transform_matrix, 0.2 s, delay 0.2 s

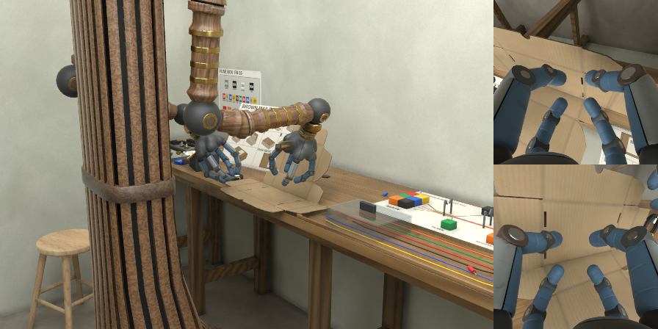R 449 -45 104, -8 51 -86, 61 70 36, 60, tips 0 -40 179, 40 0 179, 0 40 179, -40 0 178. L 341 174 75, 45 -39 -80, -59 55 -60, 45, tips 0 32 179, 32 0 179, 0 -33 179, -32 0 179. Base. Camera -650 -1582 594, 51 83 -23, 85 -52 -1
right matrix: -0.785 0.614 -0.078 0.449 0.499 0.703 0.506 -0.045 0.366 0.359 -0.859 0.104; gripper: 0.060; thumb: 0.000 -0.040 0.179; index: 0.040 0.000 0.179; middle: 0.000 0.040 0.179; ring: -0.040 0.000 0.178
left matrix: -0.670 -0.587 0.454 0.341 -0.742 0.548 -0.386 0.174 -0.022 -0.595 -0.803 0.075; gripper: 0.045; thumb: 0.000 0.032 0.179; index: 0.032 0.000 0.179; middle: 0.000 -0.033 0.179; ring: -0.032 0.000 0.179
base: 0.000 0.000 0.000

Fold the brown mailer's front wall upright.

right matrix: -0.724 0.690 -0.013 0.459 0.619 0.658 0.429 -0.017 0.305 0.302 -0.903 0.056; gripper: 0.059
left matrix: -0.647 -0.395 0.653 0.294 -0.720 0.599 -0.351 0.132 -0.253 -0.697 -0.671 0.059; middle: 0.000 -0.032 0.178; ring: -0.032 0.000 0.178
